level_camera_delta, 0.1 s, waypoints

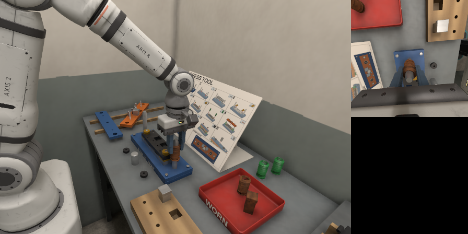R 16 378 541, 0 100 0, -85 0 -53, 30. Base. Camera 490, 2 44 90, 100 -4 0

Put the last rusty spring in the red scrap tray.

R500430500501501500470 B500500500
